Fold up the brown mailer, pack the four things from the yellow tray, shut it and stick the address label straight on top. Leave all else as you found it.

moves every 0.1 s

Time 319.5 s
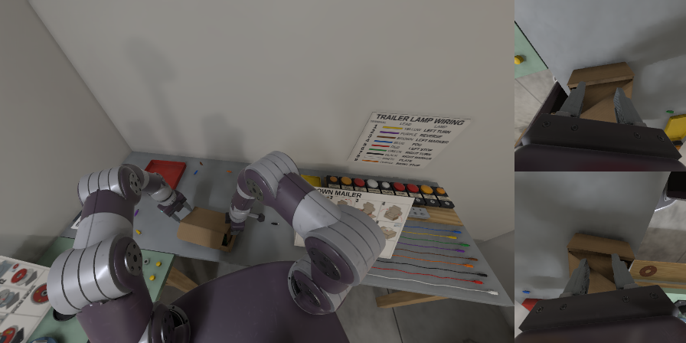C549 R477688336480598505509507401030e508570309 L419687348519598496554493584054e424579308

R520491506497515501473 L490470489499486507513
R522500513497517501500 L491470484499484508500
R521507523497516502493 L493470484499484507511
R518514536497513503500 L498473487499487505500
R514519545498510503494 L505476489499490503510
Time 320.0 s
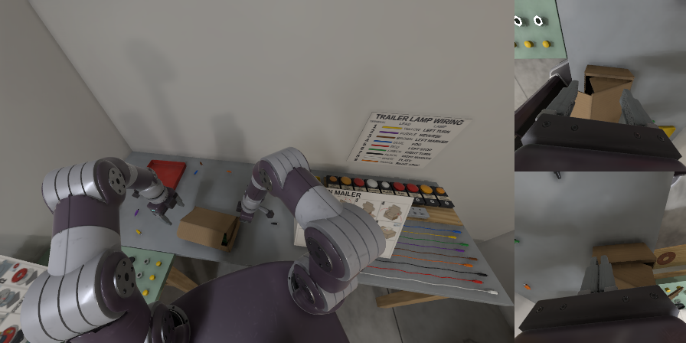C549 R486692348477597505482501402000e514572315 L415672342508600499532498595087e427564300

R506520545500507502500 L517481488499493503500
R496519539500506502500 L529485485499494503500
R484514524 L542493483500496503500
R474509511501502501500 L550500483500498503505
R471506504 L549504484500500503500
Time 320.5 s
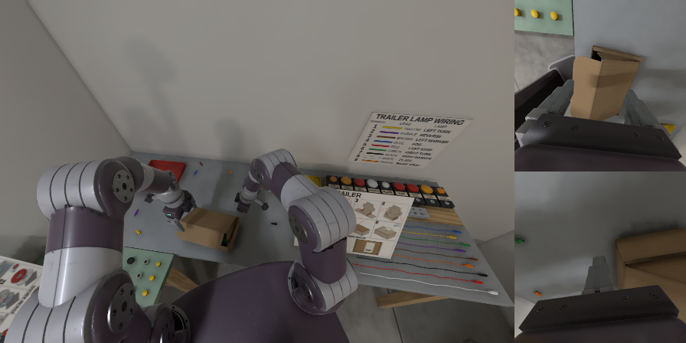C549 R480700361475597506475499403000e511583326 L434668335502600500524500597092e438556292

R473505503 L544504486500500503500
R482503502 L530503490
R489501501 L518502494500500500500
L508500497
L504500498
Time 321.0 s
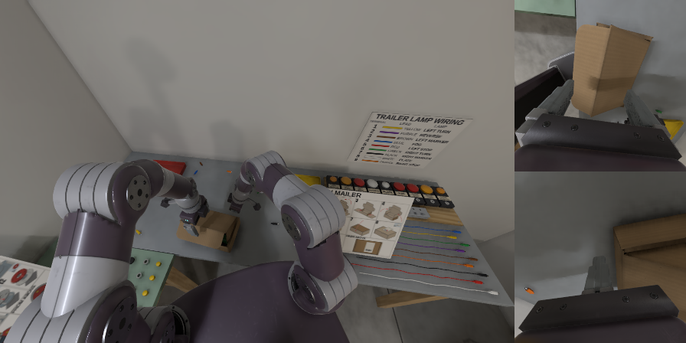C549 R473702362475597506475500403000e506586327 L445669332500600500524500597092e446555290

hold
hold
hold
R499499494 L500513499498501501500
R498499488 L499526498497502501500
R498500486500501500500 L498534498496502501500
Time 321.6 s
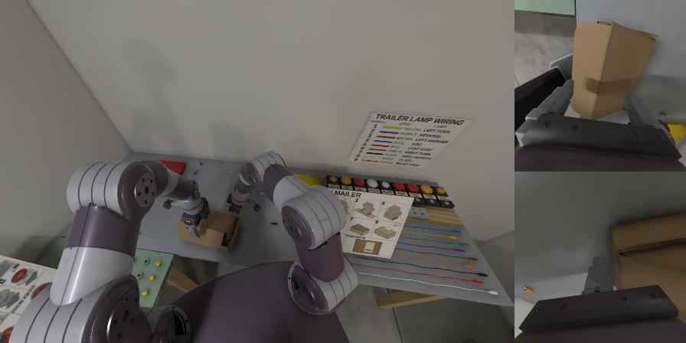C549 R473701361475597507475500403000e505585326 L445673332499600498525502597092e446559294

R498500487 L498532498496501501500
R499500491 L499525498
L501516498501500500491
R500499498 L501509501506500499500
L502505503510500497490
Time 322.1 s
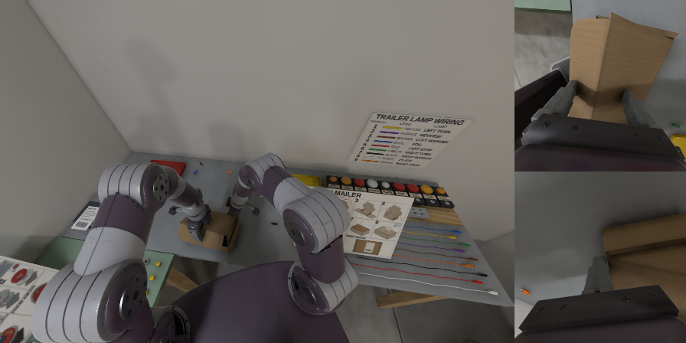C549 R472702357475597507474500403000e505585324 L445686331499600495526505596083e446566300

L502504504513500496500
L502504504513500497488
L501502506510500498500
L502500506506500499487
L502499508505500499500
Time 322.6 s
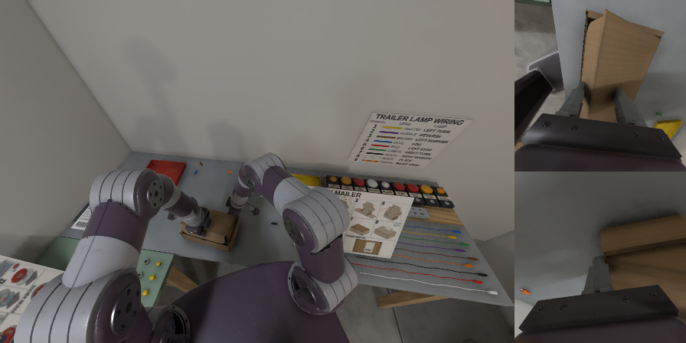C549 R472702357475597507474500403000e505585324 L445688334503599514526485595054e444567297

L503500506504501499500
L502502503503500499500
L501505498502500499506
R503499499 L499509495502500499500
R506499499 L499511493502500499511
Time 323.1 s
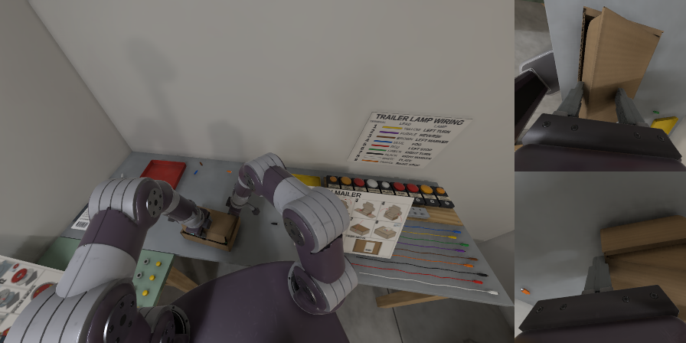C549 R472702357475597507474500403000e505585324 L445690334505598519527480594059e444570294

R510498499 L498508492499500500500
R512498499 L498506489494500502504
R512497499 L498505489492500503500
R512498499 L498505489492500502500
R508498499 L499504491494500501500
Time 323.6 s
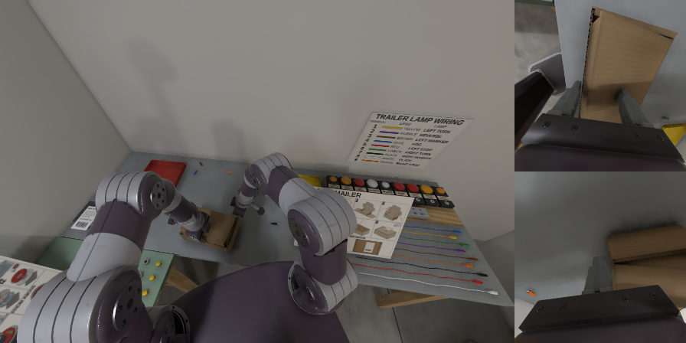C549 R477701357475597507474500403000e509584323 L444692331503599513527486595068e443570299

hold
hold
hold
R505497498 L500503497500500500503
R510495497 L499507496500500500506
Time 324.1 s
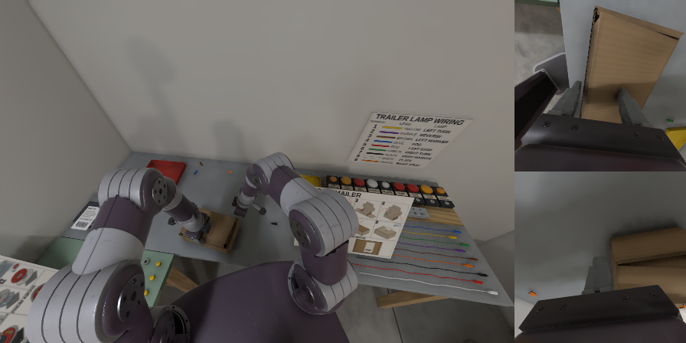C549 R479701357475597507474500403000e510583323 L444693330502599510527490596067e444570300

R512494496 L499508495501500500500
R512495496 L499508496
R509496496 L500507497
R507497497 L500507498
R506497498 L500506498
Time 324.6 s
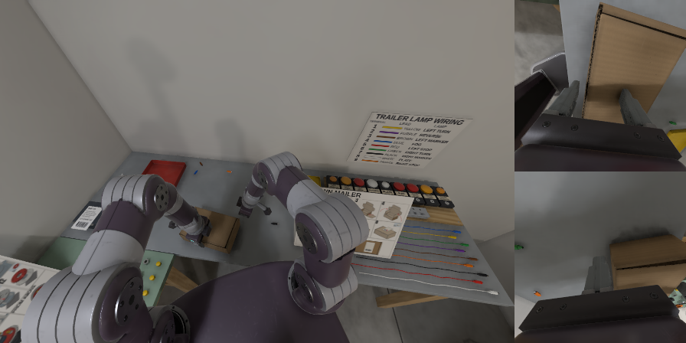C549 R484698355475597507474500403000e513581321 L444697329503599511527488596074e443574300

R506497498 L499503499499500499484
R504495498 L495487502493499498500
R501491498 L488470506488499497481
R500478499500500499500 L480466513490496499500
R500467499 L476472517495493502500
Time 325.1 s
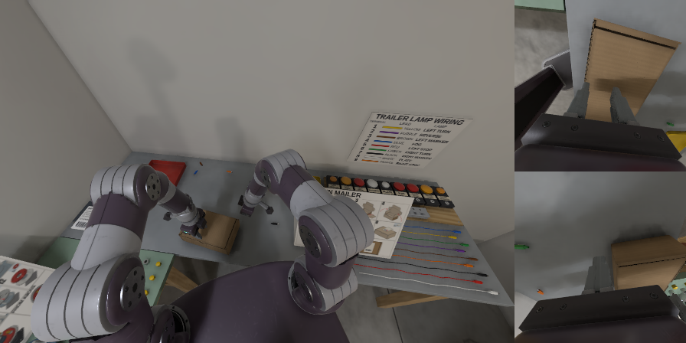C549 R486694355475597507474500403000e515577320 L439689331506600500524498597040e439568302

R500470499500500499500 L482482513499494503500
R501482498 L489490507500497502500
R501493498499500499500 L496495503
L499498502500499500500
R500499500
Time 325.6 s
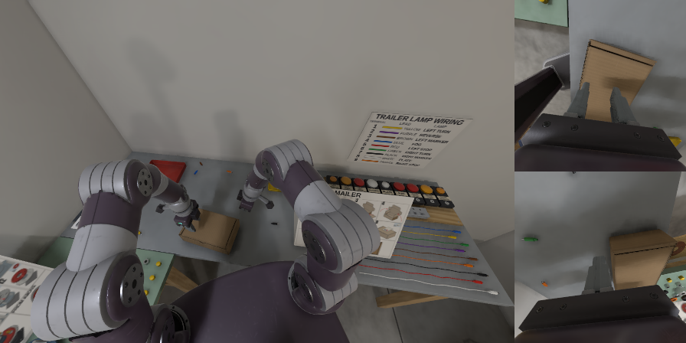C549 R486685355477597506474500403000e515569318 L434684336503600499519500598040e438566302

R500499499
hold
hold
hold
L500499499
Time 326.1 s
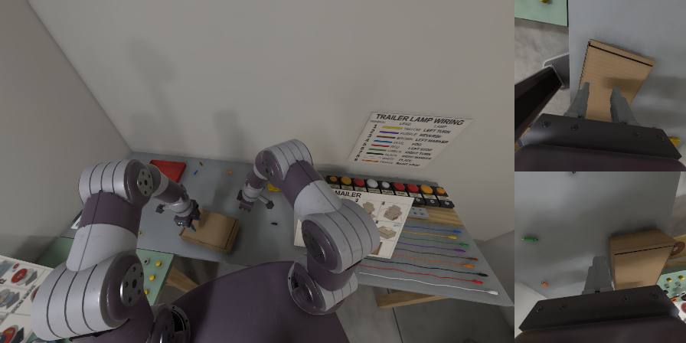C549 R486685355477597506474500403000e515569318 L434684336503600499518500598040e438566302

L500499499500498501500
L499498500501487502500
L499497501501474503497
L499497501501467504500
L499497502502466504500
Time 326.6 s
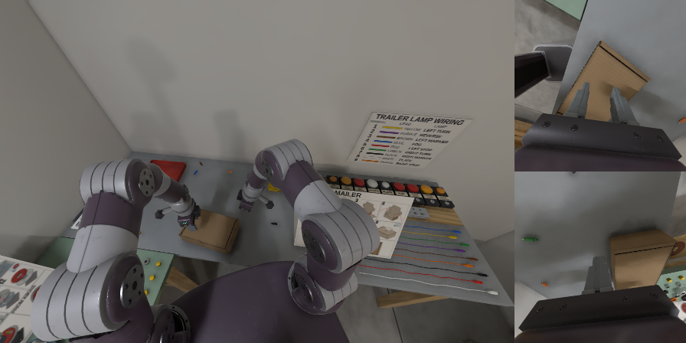C549 R486685355477597506474500403000e515569318 L434684337498600501481499598040e439565302

L499497502503466504500
L499497502503467504500
L499497502504466503500
L499497502505466503496
L499497501505466503500
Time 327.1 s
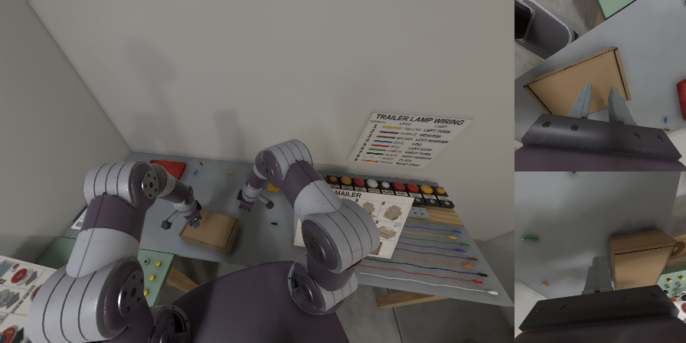C549 R486685355477597506474500403000e515569318 L433683338491600504434491574033e441565300

L499497502505466503500
L499497501506466502500
L498496502507467502500
L498497502507467502500
L499497502508467502497
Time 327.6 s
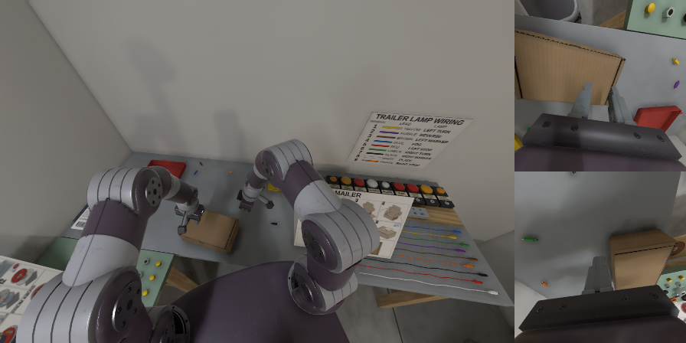C549 R486685355477597506474500403000e515569318 L432681340483598507404482522033e444566298

L499497501509466502500
L499496501509467501500
L499496502509468501500
L499497502510468501500
L499497502511467501500
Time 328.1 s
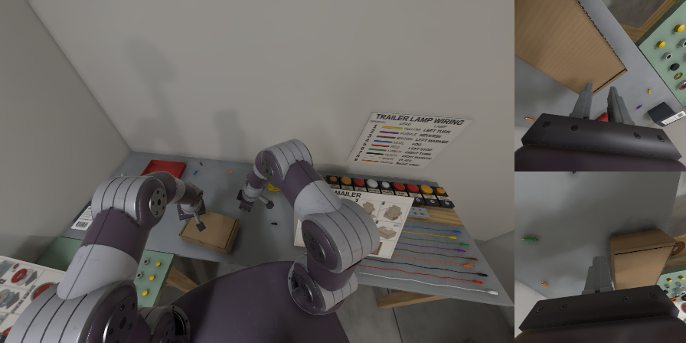C549 R486685355477597506474500403000e515569318 L431680341475596511410481462030e446568294

L499497501511467500500
L499497501512468500500
L499496501512468500500
L499496501512470500500
L499497501510475500500
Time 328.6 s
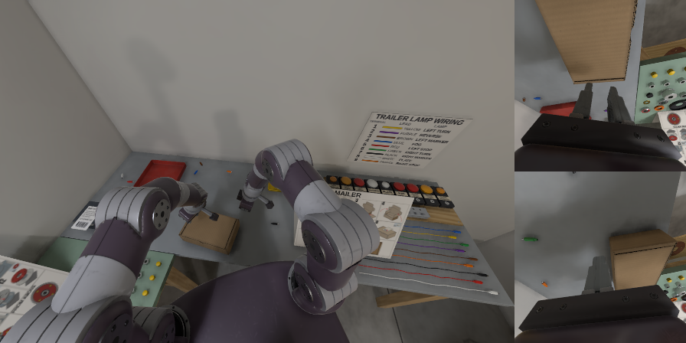C549 R486685355477597506474500403000e515569318 L431679342467594513446493416030e448571290

L500498501508483500500
L500498500504490500500
L500499499502496500500
hold
hold
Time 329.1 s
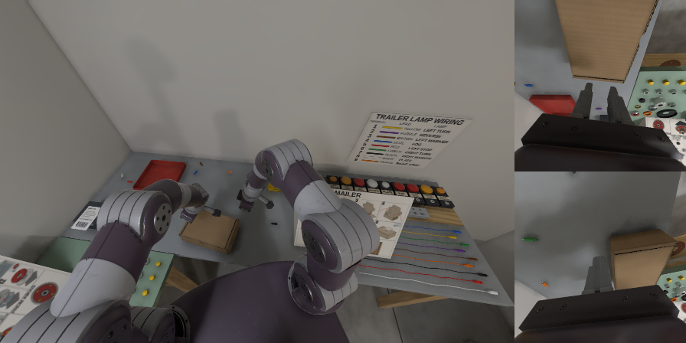C549 R486685355477597506474500403000e515569318 L431678343465593515461500408030e448572289

L500499499500500500500
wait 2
B499502499
B495508498
B489517496
B482527494
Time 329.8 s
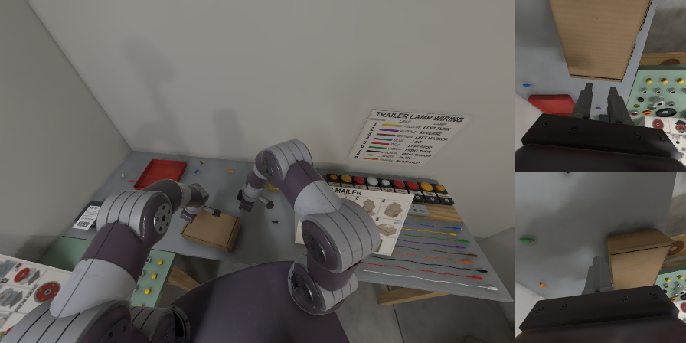C549 R485685354476597506474499403000e514569316 L430679342465592514461499408030e447572287

B476536492
B472543490
B469548488
B466553487
B463557486
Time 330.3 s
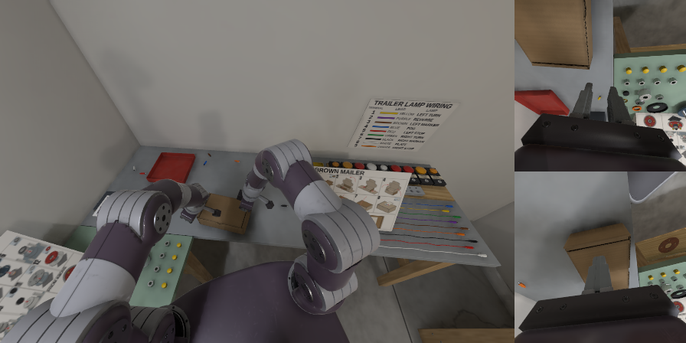C549 R486685355476597506474500403000e517569321 L430679342465592514461500408030e450572291

B462559486
B462559486
B463557487
B465554487
B468550488
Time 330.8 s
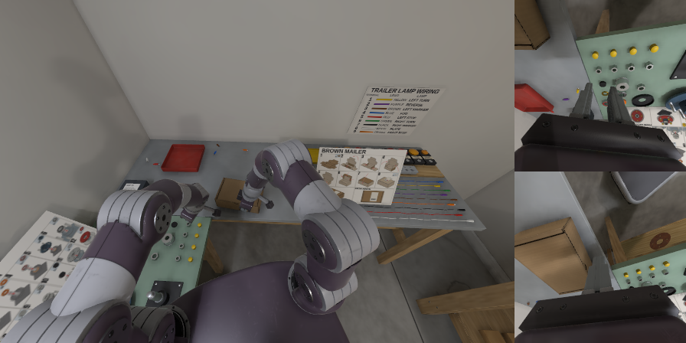C549 R486685356477597506474500403000e517569322 L431678343465593515461500408030e451572292

B472543490
B476537492
B482528493
B487519495
B493510498
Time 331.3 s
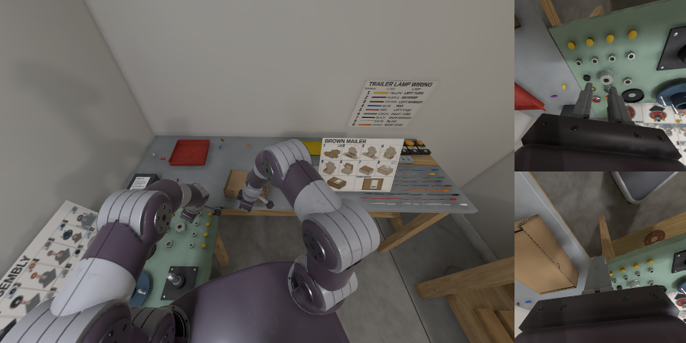C549 R486685356477597506474500403000e517569320 L431678343465593515461500408030e450572291

hold
hold
hold
hold
hold
